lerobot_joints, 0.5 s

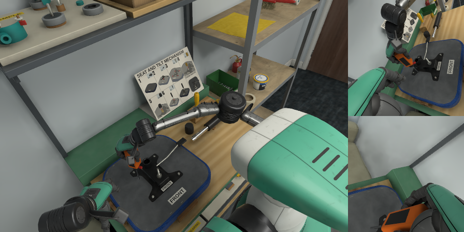R joints 107 -1 -87 73 69 -74 46, 533 163 298, 5 -10 -99, 88 48 0, 35, tips 17 18 124, 20 68 125, 5 68 125, -11 67 121, -28 86 110. L joints 95 96 -50 116 121 -89 -16, 343 338 418, 1 0 -100, -70 71 -1, 96, tips 15 12 123, 21 -106 124, 4 -106 125, -13 -107 122, -28 -104 102. Torso joints 272. Base. Camera -8 368 1027, 55 -46 -69, -69 -72 -8
{"right_j1.pos": 106.7, "right_j2.pos": -1.0, "right_j3.pos": -87.2, "right_j4.pos": 72.7, "right_j5.pos": 69.2, "right_j6.pos": -74.2, "right_j7.pos": 46.3, "right_grip.pos": 37, "right_thumb_x.pos": 16.9, "right_thumb_y.pos": 17.8, "right_thumb_z.pos": 124.4, "right_index_x.pos": 20.3, "right_index_y.pos": 68.1, "right_index_z.pos": 125.2, "right_middle_x.pos": 4.9, "right_middle_y.pos": 67.8, "right_middle_z.pos": 125.4, "right_ring_x.pos": -11.5, "right_ring_y.pos": 67.0, "right_ring_z.pos": 120.9, "right_little_x.pos": -27.7, "right_little_y.pos": 86.2, "right_little_z.pos": 110.1, "left_j1.pos": 95.3, "left_j2.pos": 96.0, "left_j3.pos": -50.4, "left_j4.pos": 115.7, "left_j5.pos": 121.2, "left_j6.pos": -89.0, "left_j7.pos": -15.9, "left_grip.pos": 100, "left_thumb_x.pos": 15.1, "left_thumb_y.pos": 12.0, "left_thumb_z.pos": 123.1, "left_index_x.pos": 21.1, "left_index_y.pos": -105.7, "left_index_z.pos": 124.2, "left_middle_x.pos": 4.0, "left_middle_y.pos": -106.2, "left_middle_z.pos": 125.3, "left_ring_x.pos": -12.5, "left_ring_y.pos": -106.9, "left_ring_z.pos": 121.5, "left_little_x.pos": -28.1, "left_little_y.pos": -104.4, "left_little_z.pos": 102.2, "t1.pos": 272.3, "forward.pos": 0.0, "left.pos": 0.0, "turn_left.pos": 0.0}

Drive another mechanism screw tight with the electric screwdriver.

{"right_j1.pos": 110.4, "right_j2.pos": -4.9, "right_j3.pos": -88.9, "right_j4.pos": 82.9, "right_j5.pos": 67.9, "right_j6.pos": -88.6, "right_j7.pos": 74.0, "right_grip.pos": 21, "right_thumb_x.pos": 14.8, "right_thumb_y.pos": 65.7, "right_thumb_z.pos": 104.2, "right_index_x.pos": 20.5, "right_index_y.pos": 42.1, "right_index_z.pos": 115.2, "right_middle_x.pos": 4.9, "right_middle_y.pos": 53.8, "right_middle_z.pos": 119.0, "right_ring_x.pos": -11.4, "right_ring_y.pos": 58.9, "right_ring_z.pos": 118.6, "right_little_x.pos": -28.0, "right_little_y.pos": 87.6, "right_little_z.pos": 109.4, "left_j1.pos": 95.4, "left_j2.pos": 95.8, "left_j3.pos": -50.3, "left_j4.pos": 115.6, "left_j5.pos": 121.1, "left_j6.pos": -89.1, "left_j7.pos": -15.8, "left_grip.pos": 100, "left_thumb_x.pos": 15.1, "left_thumb_y.pos": 12.0, "left_thumb_z.pos": 123.1, "left_index_x.pos": 21.1, "left_index_y.pos": -105.7, "left_index_z.pos": 124.2, "left_middle_x.pos": 4.0, "left_middle_y.pos": -106.2, "left_middle_z.pos": 125.3, "left_ring_x.pos": -12.5, "left_ring_y.pos": -106.9, "left_ring_z.pos": 121.5, "left_little_x.pos": -28.1, "left_little_y.pos": -104.4, "left_little_z.pos": 102.2, "t1.pos": 272.1, "forward.pos": 0.1, "left.pos": 0.1, "turn_left.pos": 0.0}
